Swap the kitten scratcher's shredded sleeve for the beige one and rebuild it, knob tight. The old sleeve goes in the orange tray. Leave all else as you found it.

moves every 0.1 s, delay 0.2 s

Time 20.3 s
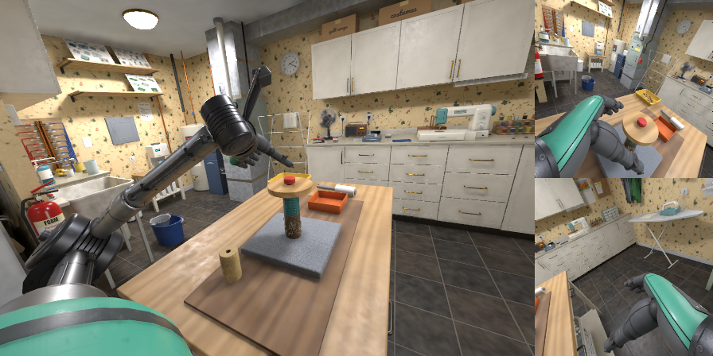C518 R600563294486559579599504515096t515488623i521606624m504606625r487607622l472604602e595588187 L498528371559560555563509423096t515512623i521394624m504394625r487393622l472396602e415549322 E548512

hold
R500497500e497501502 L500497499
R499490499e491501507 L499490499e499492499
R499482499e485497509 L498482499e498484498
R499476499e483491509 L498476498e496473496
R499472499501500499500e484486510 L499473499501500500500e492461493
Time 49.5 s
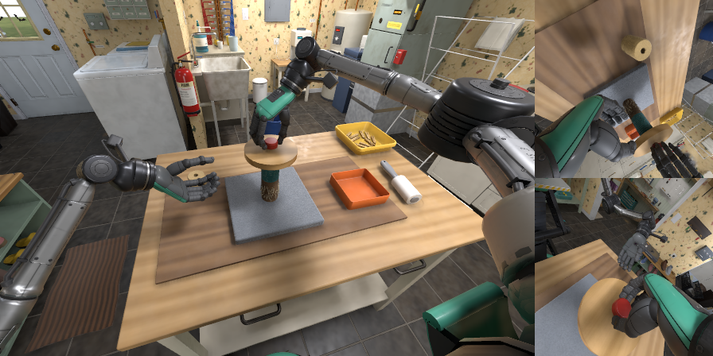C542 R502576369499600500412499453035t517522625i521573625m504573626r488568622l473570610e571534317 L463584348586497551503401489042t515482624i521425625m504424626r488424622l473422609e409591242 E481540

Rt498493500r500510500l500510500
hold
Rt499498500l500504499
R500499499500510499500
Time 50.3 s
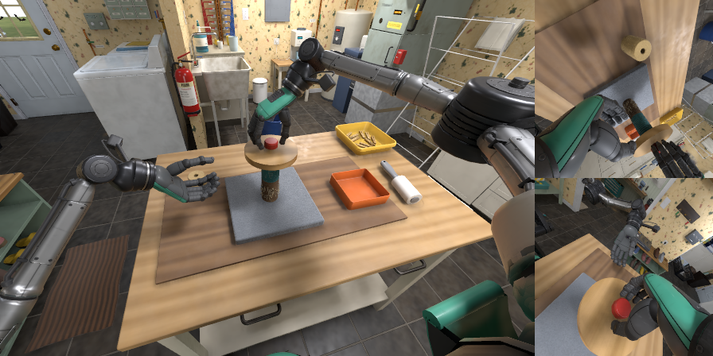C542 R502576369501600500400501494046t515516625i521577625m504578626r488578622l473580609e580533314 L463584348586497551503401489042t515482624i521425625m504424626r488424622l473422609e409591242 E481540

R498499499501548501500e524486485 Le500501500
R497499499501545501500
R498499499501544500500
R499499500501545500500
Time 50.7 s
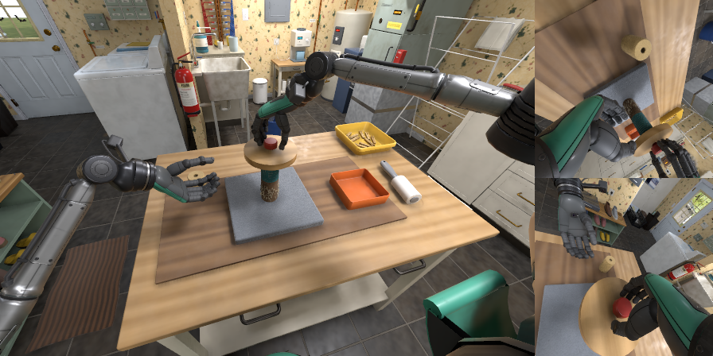C542 R501576369500600500416500554046t515516625i521577625m504578626r488578622l473580609e591528308 L463584348586497551503401489042t515482624i521425625m504424626r488424622l473422609e409591242 E481540

R499499501501547500500
R499499501500550499500e478485510
R498499501500553499500
R498499502501555499500
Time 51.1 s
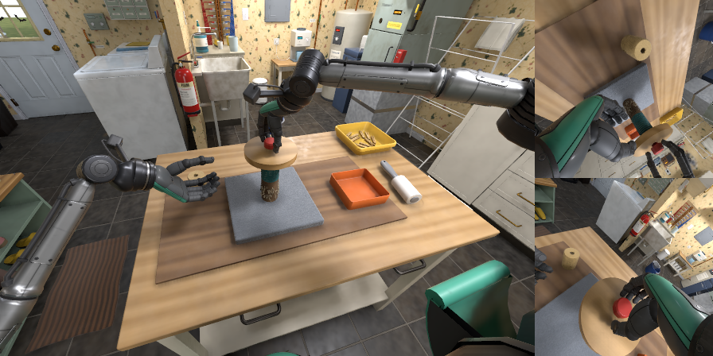C542 R501576369499600499481501598046t515516625i521577625m504578626r488578622l473580609e586523310 L463584348586497551503401489042t515482624i521425625m504424626r488424622l473422609e409591242 E481540

R499500502501556498500e453490516
R500499502500556498500
R500498501500556498500t500506500i500495500m500494500r500495500l500494500
R500500500500556498500i500490500e446501508
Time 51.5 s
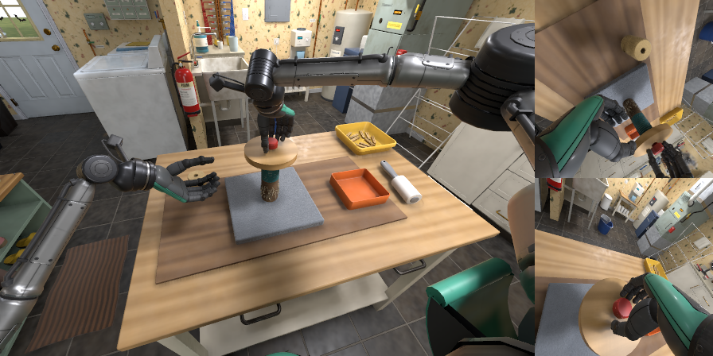C542 R501576370499600500551500586046t515516625i521577625m504578626r488578622l473580609e568520316 L463584348586497551503401489042t515482624i521425625m504424626r488424622l473422609e409591242 E481540

R500501500500551499500t500506500i500495500m500494500r500494500l500494500e450493502
R500499500500544499500t500505500i500495500m500494500r500494500l500494500e456489497
Rt500505500i499500500r500495500e474489496
R500498499499491500500t500504499i499497500m500498499r500494500l500494500
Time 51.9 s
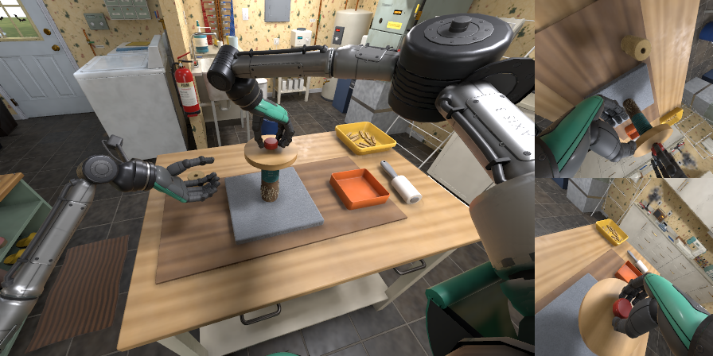C542 R501576370500600501596500527033t515523625i521570625m504572626r488571622l473573609e548517317 L463584348586497551503401489042t515482624i521425625m504424626r488424622l473422609e409591242 E481540

R500499498499465500500t501509498i499494499m500496498
R500499497500452500500t501514496i500491497m500495497e540488495
R500499497500446500500t500513497i500492498
R500499497499444500500t498514497i500490498m500494499r500497500l500498500
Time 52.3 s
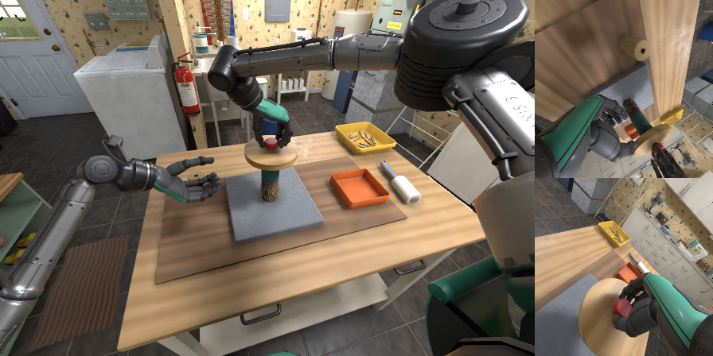C542 R501576370500600500579500561030t517525624i521570625m504571626r488566622l473567609e556513316 L463584348586497551503401489042t515482624i521425625m504424626r488424622l473422609e409591242 E481540

R500499498499444500500t498515496i500489498m501493499
R501499498499444501500
R501499497499445501500t499514496i500490498e546512485
R502500498500446501500t499512497i499492498
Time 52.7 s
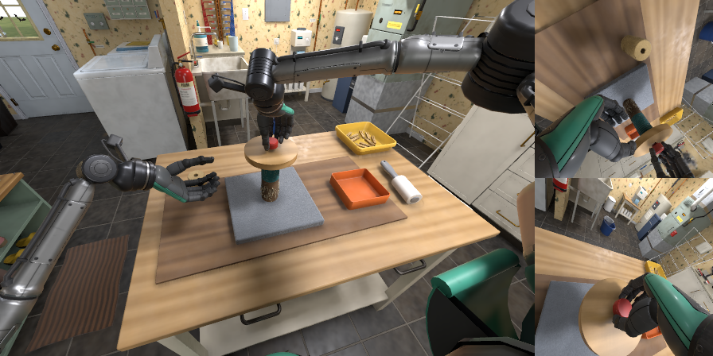C542 R501576369500600499497501600029t516525624i522569626m504571626r488563622l473565609e577515312 L463584348586497551503401489042t515482624i521425625m504424626r488424622l473422609e409591242 E481540

R502500498500448501500t498510497m500494498
R502500499499452501500t498510498e518512493
R502500499499456501500t498509498i500493498
R502500500500457501500t499510498
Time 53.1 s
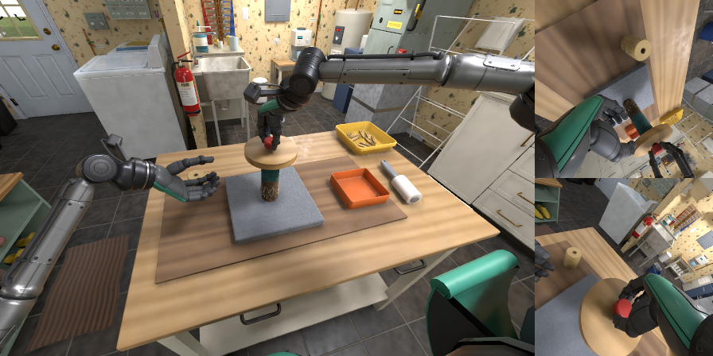C542 R501576368501600500436501577030t515525624i521569625m504571626r488563622l473565609e590520307 L463584348586497551503401489042t515482624i521425625m504424626r488424622l473422609e409591242 E481540

R502500500499457501500i500493499e497525507
R502499501499456501500t500512497e487528513 Le500501499
R502499502499451501500
R502499502499448501500t499508498i500495499m500497499
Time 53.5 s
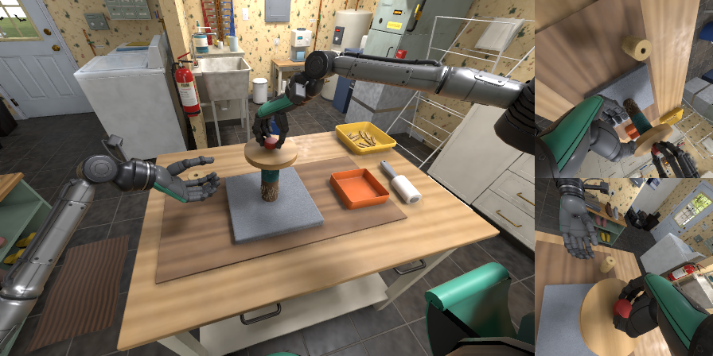C542 R502576369501600500401501514030t516524624i522569626m504570626r488563622l473565609e588529310 L463584348586497551503401489042t515482624i521425625m504424626r488424622l473422609e409591242 E481540

R501499502499453501500t499502500i500499500m500499500
R500499501499469501500t499499500i500501500m500501500r500501500l500501500
R500499501500499500500t498499500m500502500r500502500l500502500
R500500500500527499500t498498500i500502500m500503500r500503500l500503500e525494490
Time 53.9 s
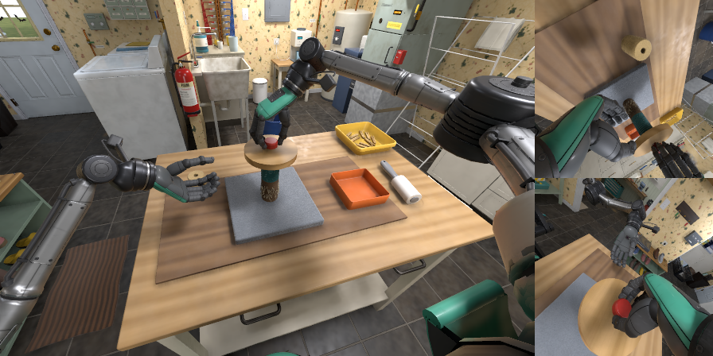C542 R502576369500600500408500461032t517523625i522570626m504571626r488563622l473565609e574534317 L463584348586497551503401489042t515482624i521425625m504424626r488424622l473422609e409591242 E481540

R501500499500545499500t498498500i500503500m500503500r500503500l500503500
R500500498500551500500t499493500i500507500m500506500r500509500l500509500
R499500498501550500500t500494499i499507499m500504499r500513500l500511500
R498499499501547500500t500497500i499504500r500510500l500509500e518486487
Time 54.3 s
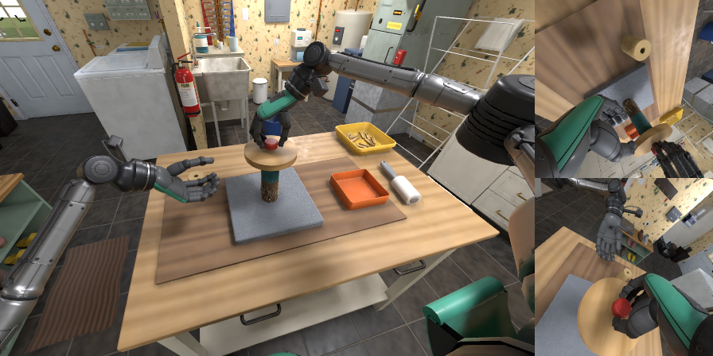C542 R502576369501600500403501525043t515518625i522576626m504576626r488570622l472573609e586531311 L463584348586497551503401489042t515482624i521425625m504424626r488424622l473422609e409591242 E481540

R498499500501545501500i499500500l500505500
R498500500501544500500i500499500
R499499500500545500500
R499499501500549500500e482486508
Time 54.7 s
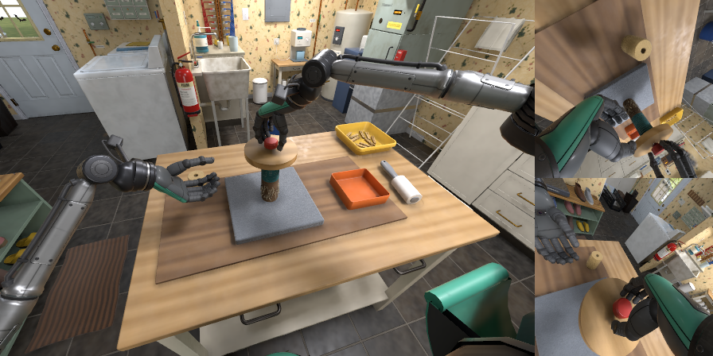C542 R501576368500600500440500580046t515516625i521577626m504577625r488578622l472580609e591526308 L463584348586497551503401489042t515482624i521425625m504424626r488424622l473422609e409591242 E481540

R499500502501552499500
R499500502501554498500e461486516
R499500502500556498500
R499499502500556498500e449491515
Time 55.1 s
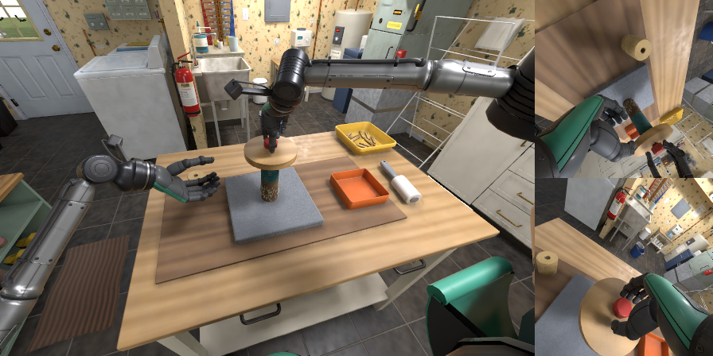C542 R501576369499600500503500600046t515516625i521577625m504577625r488578622l472580609e580520312 L463584348586497551503401489042t515482624i521425625m504424626r488424622l473422609e409591242 E481540

R500499501500556498500t500504500i500497500m500497501r500496500l500496500
R501499501500556498500t500506500i500495500m500492501r500494500l500495500e446501510
R500500500500554498500i500495500m500493500l500495500e447497504
R500500500500547499500t500505500i500495500m500494500r500494500l500495500e453494500
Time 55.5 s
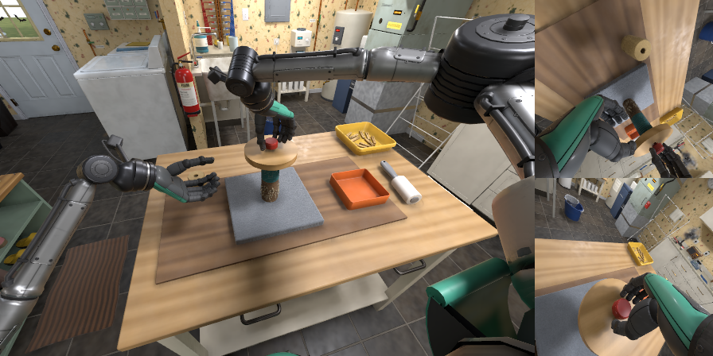C542 R501576370499600500576501565040t515519625i521575625m504574626r488574622l472576609e559519317 L463584348586497551503401489042t515482624i521425625m504424626r488424622l473422609e409591242 E481540

R500499500500534499500t500505500i500495500m500499500l500495500
R500498499500504499500t500504499i500499500m500498499r500495500l500494500
R500500498499475500500t501509498i500496499m500495498
R500499497499456500500t501514496i500493498m500493498
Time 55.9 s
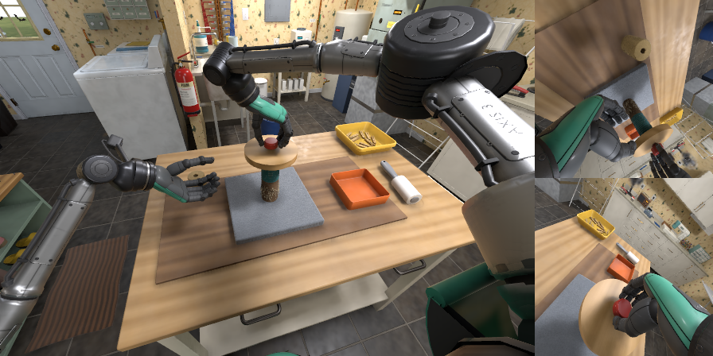C542 R501576370500600500595500532032t515524625i521571626m504572626r488567622l472569609e547517317 L463584348586497551503401489042t515482624i521425625m504424626r488424622l473422609e409591242 E481540

R500499497499448500500t500514496i500492498
R500499498500445501500t499515496i499491498m501492498r500498500l500498500e550494491
R500499498500444501500
R501500497499444500500e551505486
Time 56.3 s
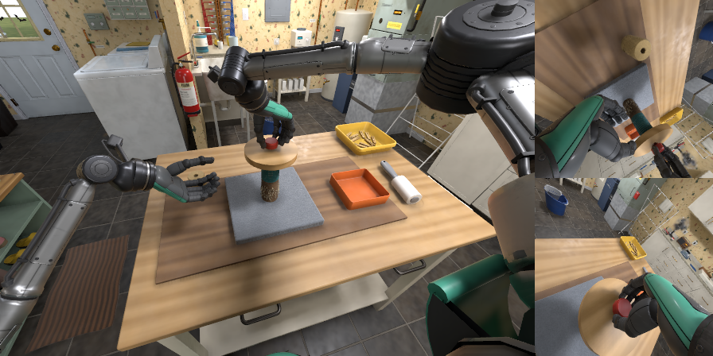C542 R501576369500600500545500589029t517526624i521570625m504571626r488565622l472567609e565514315 L463584348586497551503401489042t515482624i521425625m504424626r488424622l473422609e409591242 E481540

R501500498499445500500t498515496
R501500498499446501500e542514485
R502500498499447501500
R502500499500450501500
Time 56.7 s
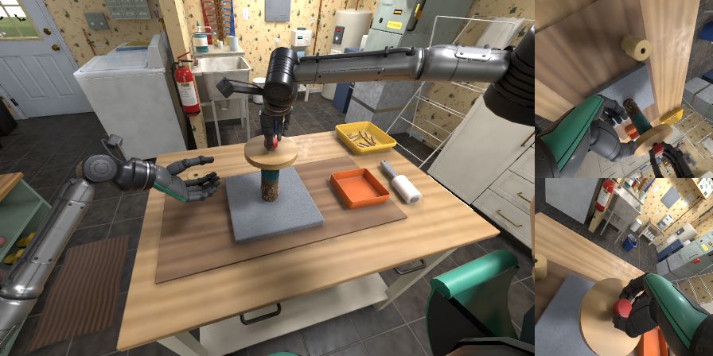C542 R501575369501600500466501594029t516526624i521570625m504571626r488564622l472566609e584518310 L463584348586497551503401489042t515482624i521425625m504424626r488424622l473422609e409591242 E481540

R502500499500453501500t499514497
R502500500499455501500
R502500501499455501500
R502500501499455501500t498513497i500493499m500493498e488525511 Le500500501
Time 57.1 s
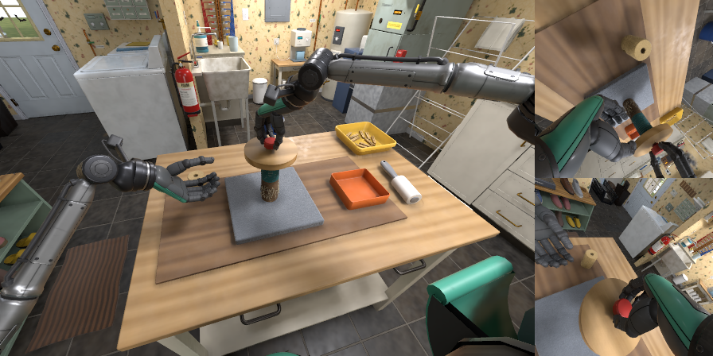C542 R501575368501600500413501550030t516525624i521569625m504571626r488564622l472566609e591525308 L463584348586497551503401489042t515482624i521425625m504424626r488424622l473422609e409591242 E481540

R502500502499451501500t498512497i500494499
R502500502498448501500t498509498i500496499m500495499
R501500502499452501500t499503499i500498499m500498499
R500499502499461501500t500499500i499500500m500501500r500501500l500501500
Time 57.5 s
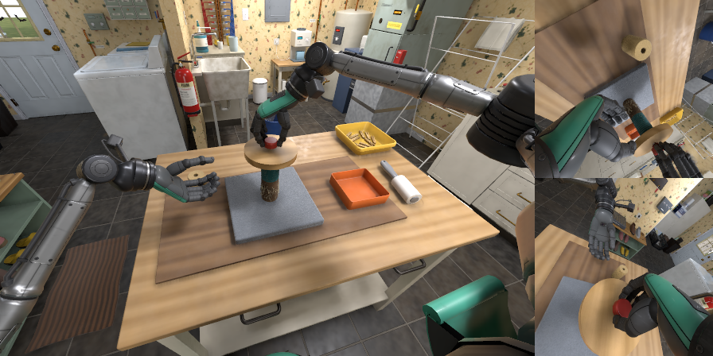C542 R502575369500600500401501488030t516525624i521569625m504571626r488564622l472566609e581533314 L463584348586497551503401489042t515482624i521425625m504424626r488424622l473422609e409591243 E481540

R500499502499477500500i500501500r500502500l500502500
Rt499498500i500502500m500502500r500503500l500503500
R500500500t499498500i500502500m500503500r500503500l500503500
Rt499494500i500505500m500506500r500507500l500507500
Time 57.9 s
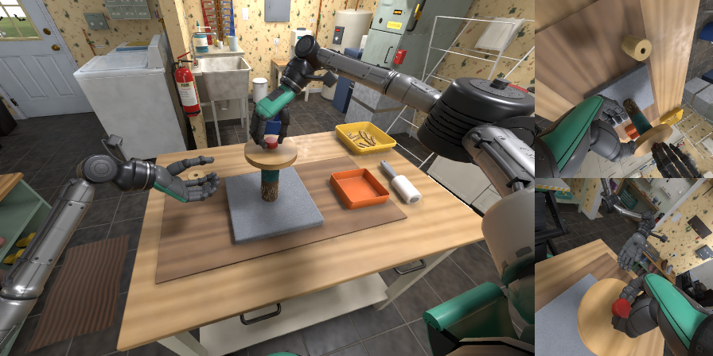C542 R502575369500600500412500453035t517522625i521572625m504572626r488567622l472569609e571534317 L463584348586497551503401489042t515482624i521425625m504424626r488424622l473422609e409591242 E481540

Rt499493500i500506500r500511500l500511500
Rt499495500i500504500
Rt499498500i500501500
R500500499500505500500
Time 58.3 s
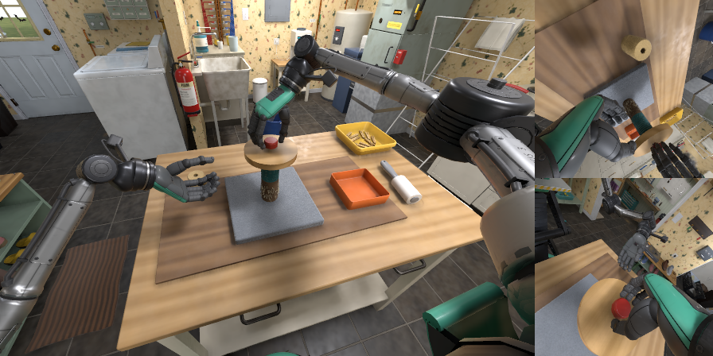C542 R502575369500600500412500453047t515516625i521577625m504578626r488578622l472579609e571534317 L463584348586497551503401489042t515482624i521425625m504424626r488424622l473422609e409591242 E481540

R500500499500517500500
R500500499500530500500t500501500
R500500499501541500500e538494484
R500499498501547500500
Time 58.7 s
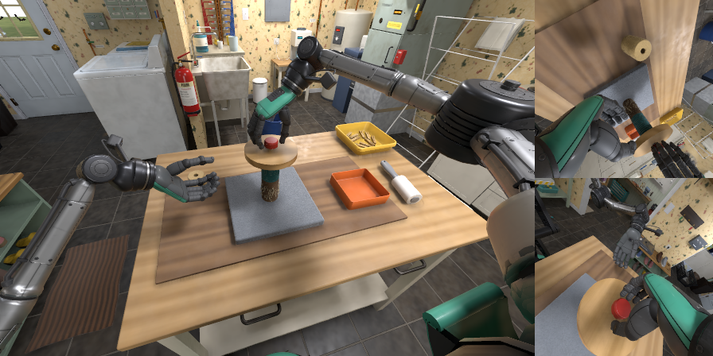C542 R502576369501600500401501484046t515516625i521577625m504578626r488578622l472580609e578535315 L463584348586497551503401489042t515482624i521425625m504424626r488424622l473422609e409591242 E481540

R499498498501548500500
R498500499501547500500
R498500500501546500500
R498499500501546500500t500504500i500497500m500496500r500496500l500496500e503486496
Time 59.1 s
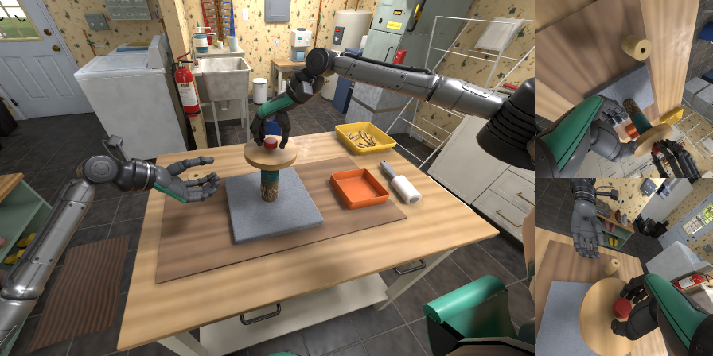C542 R502576369501600500415501552046t515516625i521577625m504578626r488578622l472580609e590531309 L463584348586497551503401489042t515482624i521425625m504424626r488424622l473422609e409591242 E481540

R499499500501547500500t500505500i500495500m500494500r500494500l500495500
R499499500501547500500t500505500i500495500m500494500l500495500
R499498501501541500500t500505500i500495500m500494500r500494499l500495500
R499499501501528499500t500505500i500495500m500499499r500495500l500495500
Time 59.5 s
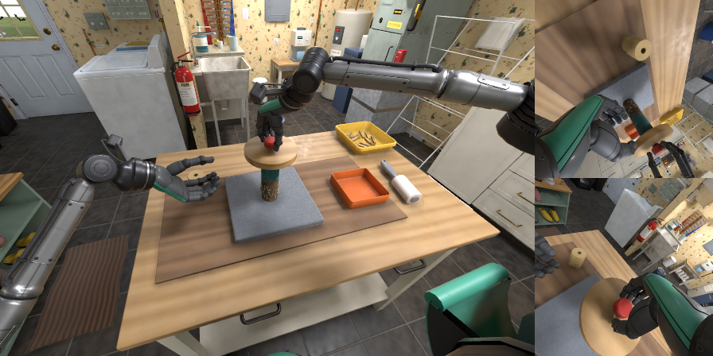C542 R501575368500600500460500592037t515521625i521573625m504573626r488573622l472575609e589526309 L463583348586497551503401489042t515482624i521425625m504424626r488424622l473422609e409591242 E481540

R500500500500504499500t500501500i500498500m500498499r500496500l500496500e497496501
R501500499500480499500t500505499i500498500m500496499r500496500l500496500e511500494
R502500499499462500500t501511497i500495499m501494499
R502500499499454500500t501516495i499492497m501494498
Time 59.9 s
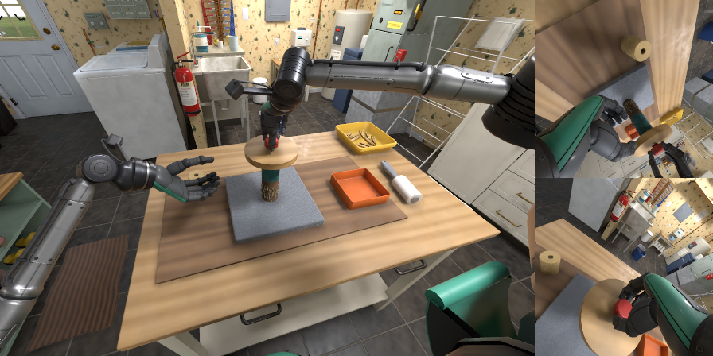C542 R501575369500600500469500595032t515524625i521570626m503572626r488568622l472570609e587525310 L463584348586497551503401489042t515482624i521425625m504424626r488424622l473422609e409591242 E481540

R502500499500453501500t500515496i499491498
R501499500500453501500t499515496i499489498m500492498r500498500l500497500
R501499501500453501500
R501499501499452501500e482509512
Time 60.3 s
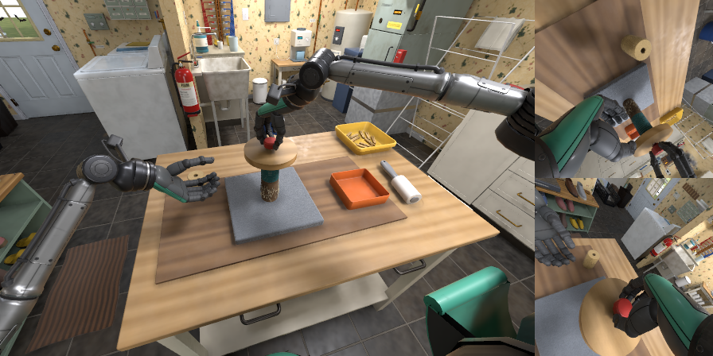C542 R501575368501600500411501546029t517526624i521569626m504571625r488565622l472567609e591530308 L463584348586497551503401489042t515482624i521425625m504424626r488424622l473422609e409591242 E481540

R502499501499451501500i500491497
R501499502500451501500t499512497i500493498m501495499
R500499502500457501500t499505499i500497499m500498499
R500498502499466501500t499500500i499500500m500501500l500501500
